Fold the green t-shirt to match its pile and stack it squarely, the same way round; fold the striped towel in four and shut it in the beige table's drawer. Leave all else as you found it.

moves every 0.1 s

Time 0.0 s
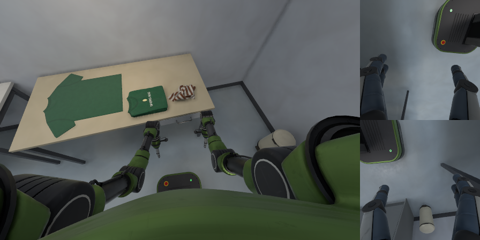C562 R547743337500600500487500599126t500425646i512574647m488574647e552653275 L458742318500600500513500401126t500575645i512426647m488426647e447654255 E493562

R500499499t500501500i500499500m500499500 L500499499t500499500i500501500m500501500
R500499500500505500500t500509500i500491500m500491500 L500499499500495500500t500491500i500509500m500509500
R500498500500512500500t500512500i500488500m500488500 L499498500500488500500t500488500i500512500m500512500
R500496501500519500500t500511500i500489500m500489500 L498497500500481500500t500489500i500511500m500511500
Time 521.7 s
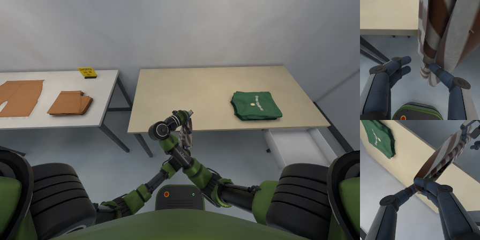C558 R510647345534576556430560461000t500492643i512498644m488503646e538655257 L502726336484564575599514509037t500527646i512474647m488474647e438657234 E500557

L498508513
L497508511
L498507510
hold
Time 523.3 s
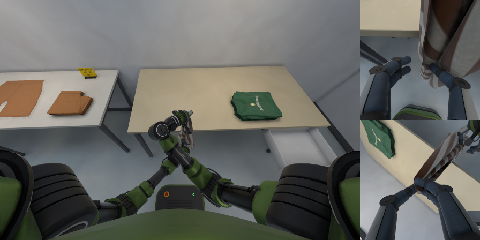C558 R510647345534576556430560461000t500492643i512498644m488503646e538655257 L501729341484564575599514509037t500527646i512474647m488474647e441658237 E500557

hold
hold
hold
hold
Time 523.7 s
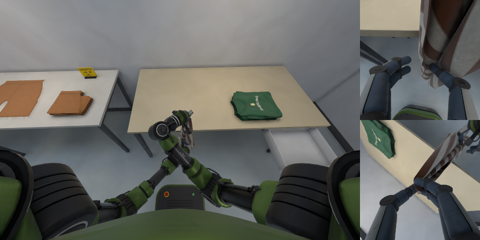C558 R510647345534576556430560461000t500492643i512498644m488503646e538655257 L501729341484564575599514509037t500527646i512474647m488474647e441658237 E500557

hold
hold
hold
hold
hold
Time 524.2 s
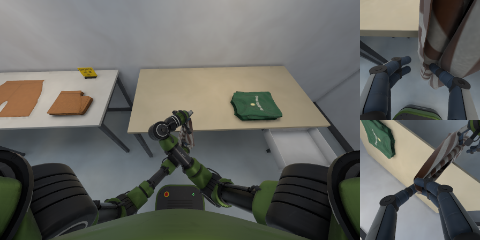C558 R510647345534576556430560461000t500492643i512498644m488503646e538655257 L501729341484564575599514509037t500527646i512474647m488474647e441658237 E500557

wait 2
L499499500
L498499502
L496500503
L496500503
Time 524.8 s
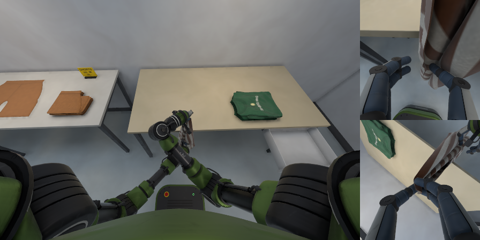C558 R510647345534576556430560461000t500492643i512498644m488503646e538655257 L501729341484564575599514509037t500527646i512474647m488474647e441658237 E500557

L495500503
L496499502
L496499502
L496499502
